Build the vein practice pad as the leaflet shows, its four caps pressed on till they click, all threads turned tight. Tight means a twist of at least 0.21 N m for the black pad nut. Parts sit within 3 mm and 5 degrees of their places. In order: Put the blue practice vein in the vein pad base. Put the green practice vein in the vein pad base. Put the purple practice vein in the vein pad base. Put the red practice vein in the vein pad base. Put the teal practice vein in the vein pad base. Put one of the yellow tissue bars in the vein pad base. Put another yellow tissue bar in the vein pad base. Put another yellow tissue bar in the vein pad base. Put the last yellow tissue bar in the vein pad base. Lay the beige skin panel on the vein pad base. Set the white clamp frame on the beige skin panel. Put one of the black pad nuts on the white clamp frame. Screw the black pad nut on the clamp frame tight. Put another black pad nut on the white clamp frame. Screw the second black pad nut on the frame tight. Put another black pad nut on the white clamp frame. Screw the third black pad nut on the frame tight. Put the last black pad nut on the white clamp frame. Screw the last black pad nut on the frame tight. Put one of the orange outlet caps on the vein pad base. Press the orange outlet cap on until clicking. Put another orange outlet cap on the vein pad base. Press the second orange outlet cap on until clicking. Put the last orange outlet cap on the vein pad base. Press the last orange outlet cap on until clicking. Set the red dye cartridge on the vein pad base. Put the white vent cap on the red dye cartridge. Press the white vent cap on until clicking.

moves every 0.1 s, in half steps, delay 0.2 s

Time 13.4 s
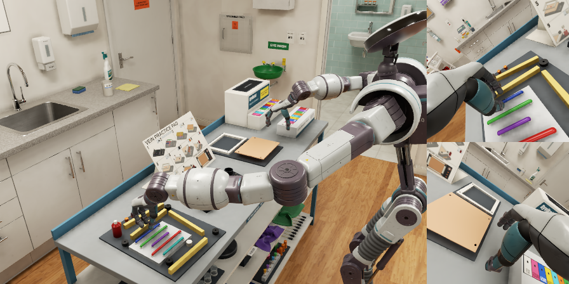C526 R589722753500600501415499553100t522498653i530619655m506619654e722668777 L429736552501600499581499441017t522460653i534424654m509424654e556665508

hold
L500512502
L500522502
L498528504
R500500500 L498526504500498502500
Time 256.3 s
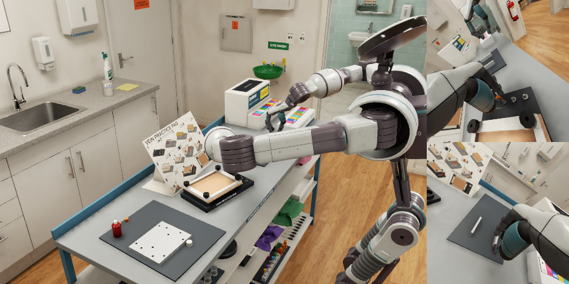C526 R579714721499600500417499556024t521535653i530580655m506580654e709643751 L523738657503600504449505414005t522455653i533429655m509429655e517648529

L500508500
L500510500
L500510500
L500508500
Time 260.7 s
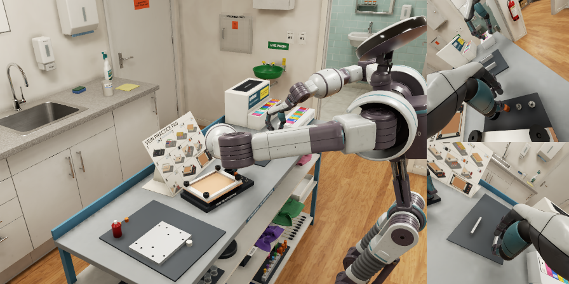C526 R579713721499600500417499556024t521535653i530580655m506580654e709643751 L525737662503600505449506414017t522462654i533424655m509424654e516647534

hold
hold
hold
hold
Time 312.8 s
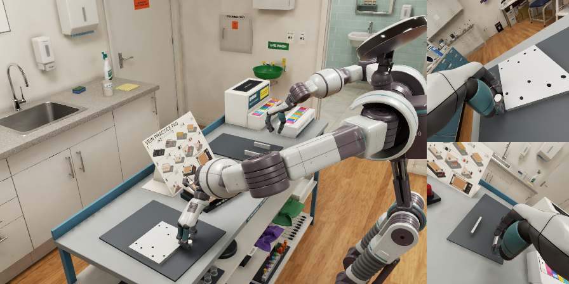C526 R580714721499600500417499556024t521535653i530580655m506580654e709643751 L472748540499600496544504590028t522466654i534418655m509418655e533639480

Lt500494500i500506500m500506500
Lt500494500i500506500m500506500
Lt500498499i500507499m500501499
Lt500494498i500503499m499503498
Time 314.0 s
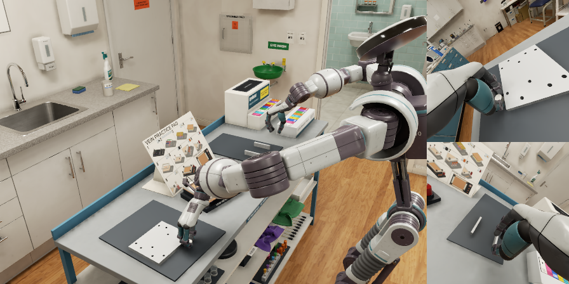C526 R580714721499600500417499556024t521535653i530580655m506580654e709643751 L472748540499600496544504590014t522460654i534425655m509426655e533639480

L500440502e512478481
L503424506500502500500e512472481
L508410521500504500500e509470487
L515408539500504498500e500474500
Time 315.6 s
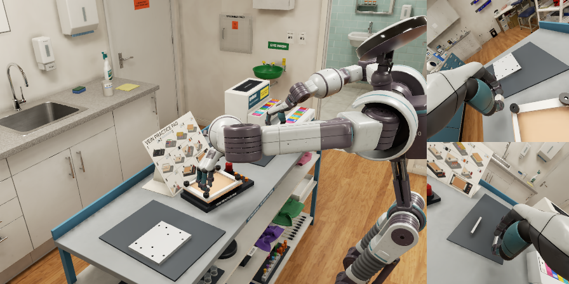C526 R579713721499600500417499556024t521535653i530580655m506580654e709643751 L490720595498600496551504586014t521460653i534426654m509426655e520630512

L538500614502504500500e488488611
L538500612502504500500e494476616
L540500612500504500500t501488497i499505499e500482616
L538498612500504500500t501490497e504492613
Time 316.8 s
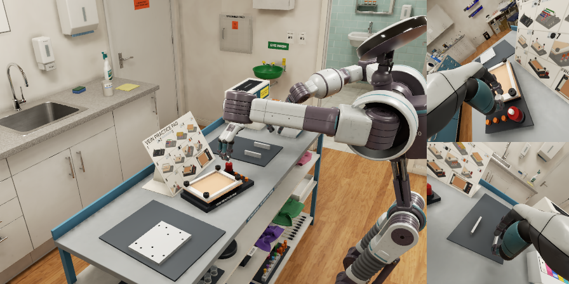C526 R580714721499600500417499556024t521535653i530580655m506580654e709643751 L513720661498600496558505582013t522459654i534425654m509426655e522627579

L505518510
L500508502t500488497i499506499m500506498
Lt500490497i499505499m500505498
hold
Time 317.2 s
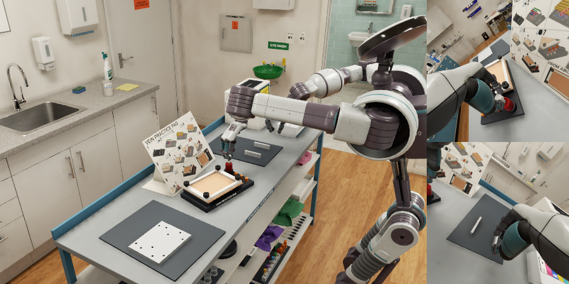C526 R580714721499600500417499556024t521535653i530580655m506580654e709643751 L515723667498600496558504581013t522459654i534425654m509426655e526625589

hold
hold
L500504500
L498510498502500500500
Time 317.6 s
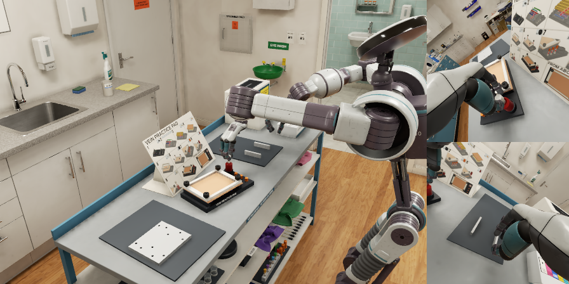C526 R579714721499600500417499556024t521535653i530580655m506580654e709643751 L515724667498600496558504581014t522460654i534425655m509426655e525625589

L498510498
L498508498
L500506500
L502508500
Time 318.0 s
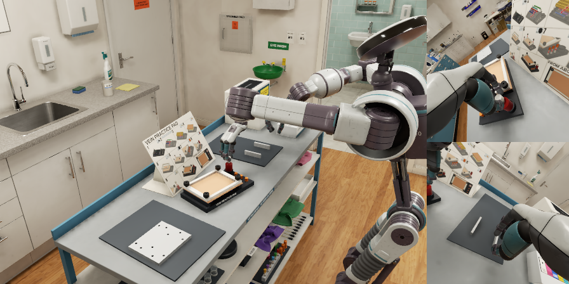C526 R579714721499600500417499556024t521535653i530580655m506580654e709643751 L515725667498600497558503581014t522460654i534425655m509426655e525626588

L502510500
L500510500
hold
hold
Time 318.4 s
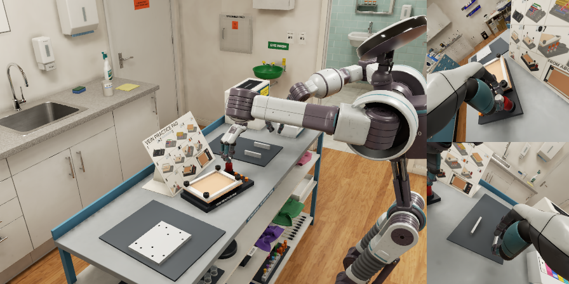C526 R580714721499600500417499556024t521535653i530580655m506580654e709643751 L515727667498600497558503581014t522460654i534425655m509426655e525627588

L500500500
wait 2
L500504500
L500506500t500493499i499504499m500504499
L500506500t500498500i500501500m500501500
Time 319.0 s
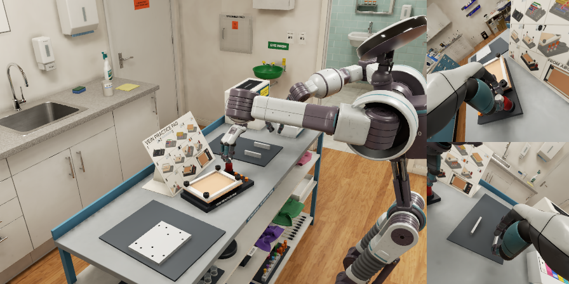C526 R580714721499600500417499556024t521535653i530580655m506580654e709643751 L515727667498600497558503581014t522460654i534425655m509426655e525628589

Lt500500499i500499500m500499500
Lt500500499
Lt500500499i500499500m500499500
Lt500501500i500499500m500499500
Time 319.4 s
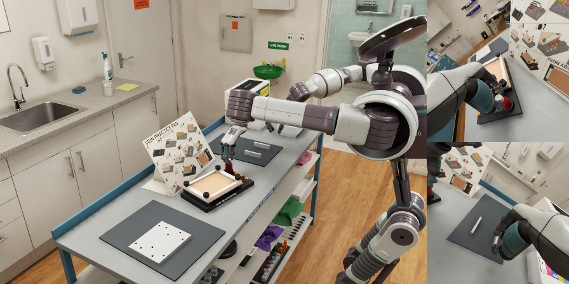C526 R579714721499600500417499556024t521535653i530580655m506580654e709643751 L515728667498600497558503581016t521461654i534424655m509425655e525628589

Lt500503501i500497500m500497500
Lt500506500i500493499m500493499
Lt500504500i500495500
Lt500501500i500498500m500497500
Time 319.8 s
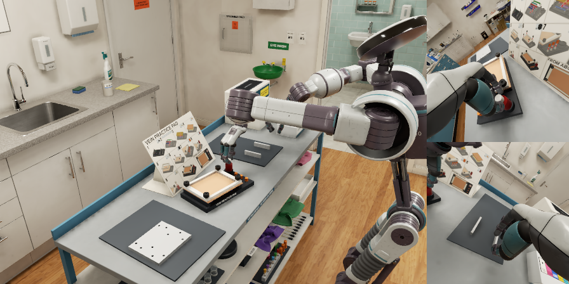C526 R579714721499600500417499556024t521535653i530580655m506580654e709643751 L515728667498600497558503581021t521463654i534422655m509422655e525628589

L500498500
L500490500t500499500m500501500
L500480500
L497474494
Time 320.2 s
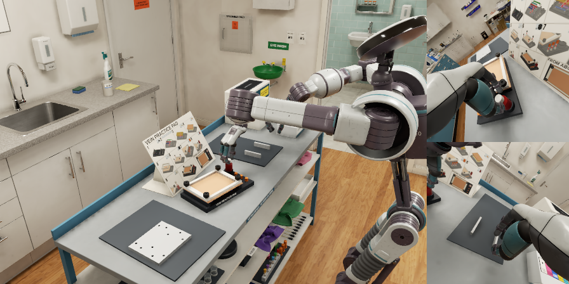C526 R579714721499600500417499556024t521535653i530580655m506580654e709643751 L515728667498600497558503581027t521466654i534418655m509418655e525628589

L493478487
L488488479
L486496477
L486502477498500500500e493492483
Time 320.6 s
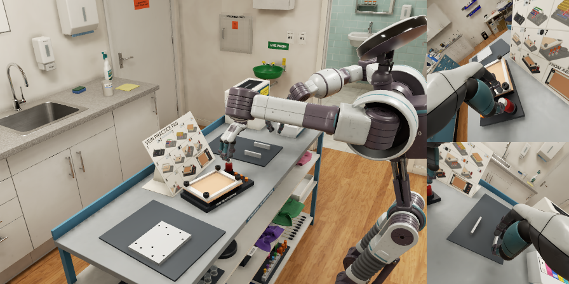C526 R580714721499600500417499556024t521535653i530580655m506580654e709643751 L514724666498600497558503581026t521465654i534419655m509418655e525626587

L488504481e495492488
L493508487
L498510496
L500514500
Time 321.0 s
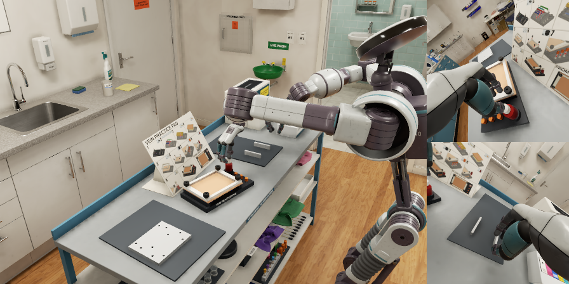C526 R579714721499600500417499556024t521535653i530580655m506580654e709643751 L511724661498600497558504581026t521465654i534419655m509418655e523624583

L500520500
L500526498t500501500
L498532498
L498534498
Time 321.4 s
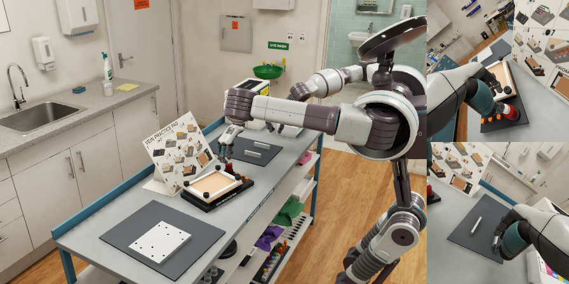C526 R580714721499600500417499556024t521535653i530580655m506580654e709643751 L512725661498600498558503581025t521464653i534419655m509418655e523625583

L498536498t500503501
L498538496
L496536496t501505501
L496528496t501505502
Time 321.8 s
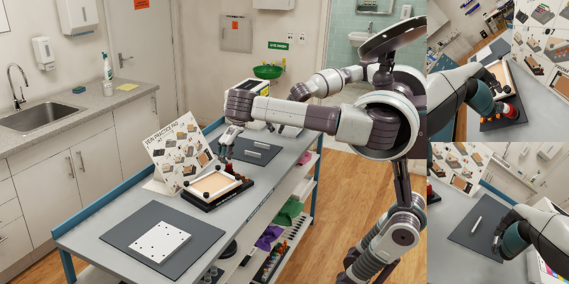C526 R580714721499600500417499556024t521535653i530580655m506580654e709643751 L512725661499600499558501581024t521462652i534419655m509418655e523626582

L496518498t500506502
L496508498
L498500498t500505502
L500494500
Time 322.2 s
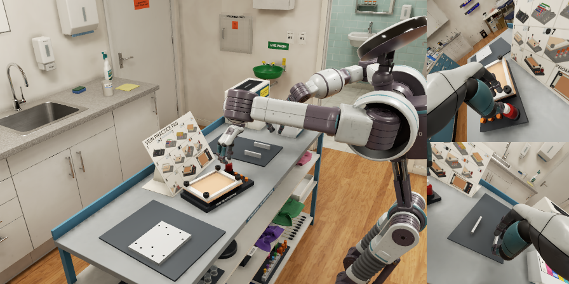C526 R580714721499600500417499556024t521535653i530580655m506580654e709643751 L512725661499600499558501581026t521465653i534419655m509418655e522626581

L500490502e507486511
L500490502
Lt500498499
L502502498t500497499
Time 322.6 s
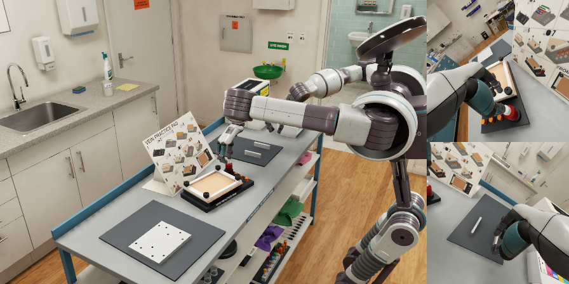C526 R579713721499600500417499556024t521535653i530580655m506580654e709643751 L511723661499600497558503581030t521469654i534419655m509418655e523625582

Lt500497499
hold
hold
hold
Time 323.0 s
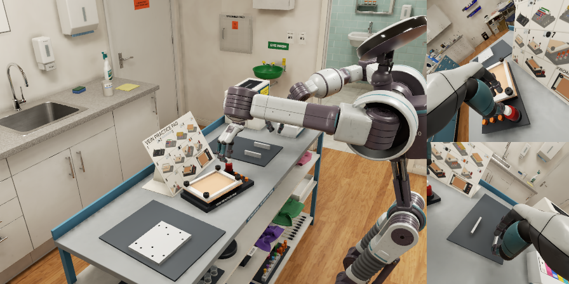C526 R579713721499600500417499556024t521535653i530580655m506580654e709643751 L511723661498600497558504581027t522466653i534419655m509418655e523624582

hold
hold
hold
L500504500
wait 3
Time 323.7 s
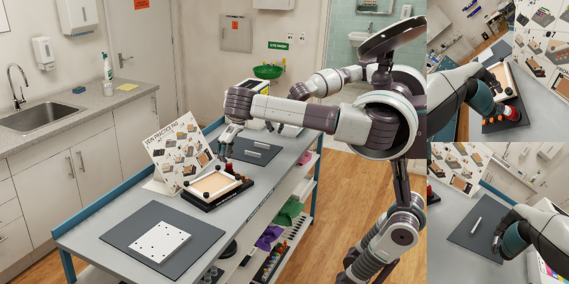C526 R579714721499600500417499556024t521535653i530580655m506580654e709643751 L511723661498600497558504581027t522466653i534419655m509418655e523624582

L500482500500506500500t500501500i500498500m500498500
L498462498500512500500t500505500i500495500m500495500
L495440493500522500500t500508500i500492500m500492500
L489434487500532498500t500510500i500490500m500490500
L473430469502538498500e490440431
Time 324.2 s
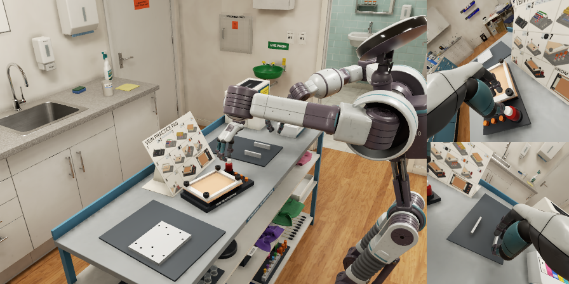C526 R579714721499600500417499556024t521535653i530580655m506580654e709643751 L511721661498600497561504579028t522466653i534418655m509417654e523621581

L456434452502540498500e488440407
L442452435500540498500e488454390
L432470426500540498500e488472383
L429488421500538498500e491486379
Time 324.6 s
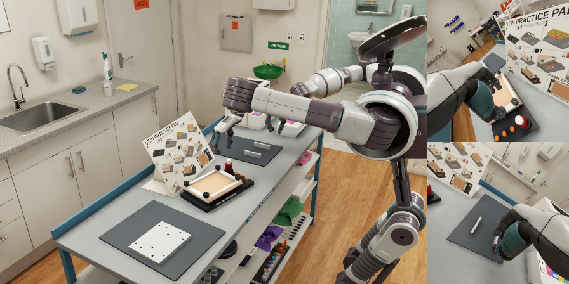C526 R580714721499600500417499556024t521535653i530580655m506580654e709643751 L506706655498600498579503561049t521477653i534407655m509407655e521610568

L430498424502538498500e494494381
L438502432502538498500e500500390
L447502441502540498500e503504398
L460502454500540500500e506506412
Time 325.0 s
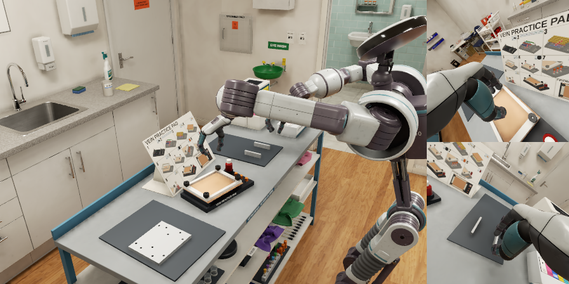C526 R579714721499600500417499556024t521535653i530580655m506580654e709643751 L494702642500600498591501541050t521477653i534407655m509407655e519606545

L471508465500536500500e506508428
L483504482502522500500
L493504493
hold
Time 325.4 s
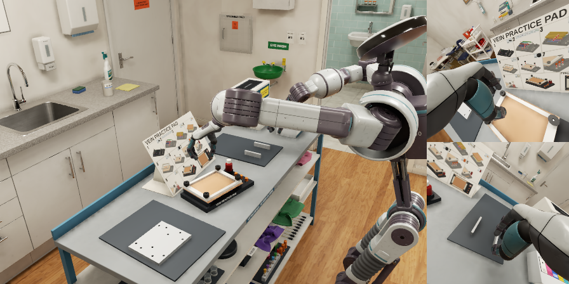C526 R580714721499600500417499556024t521535653i530580655m506580654e709642751 L484703630500600498599500511050t521477653i534407655m509406655e520607527

L498500502500500500500
hold
L500500500
hold
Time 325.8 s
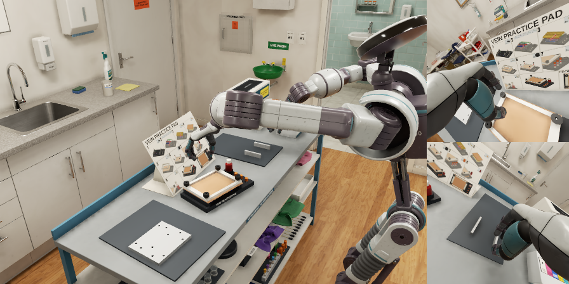C526 R579714721499600500417499556024t521535653i530580655m506580654e709642751 L483703630501600499600499507050t521477653i534407655m509406655e520608524

hold
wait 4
L500498500
hold
hold
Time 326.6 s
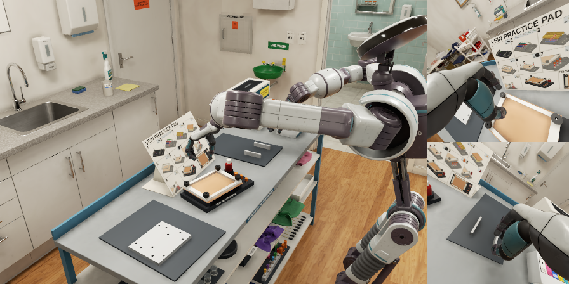C526 R579714721499600500417499556024t521535653i530580655m506580654e709642751 L483703630501600499600499507050t521477653i534407655m509406655e520608524

hold
hold
hold
hold
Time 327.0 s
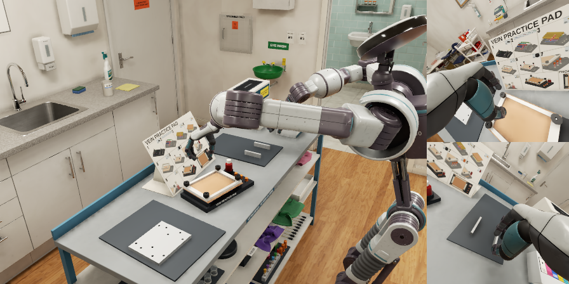C526 R579714721499600500417499556024t521535653i530580655m506580654e709642751 L483703630501600499600499507050t521477653i534407655m509406655e520607524

hold
hold
hold
hold
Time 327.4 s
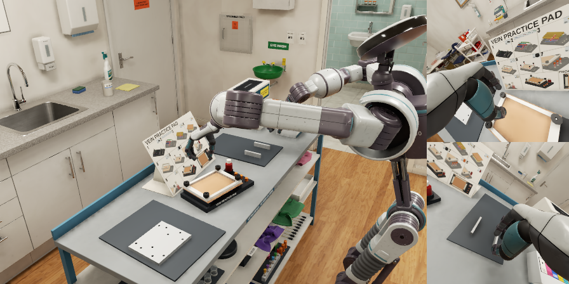C526 R579714721499600500417499556024t521535653i530580655m506580654e709642751 L483703630501600499600499507050t521477653i534407655m509406655e520607524

hold
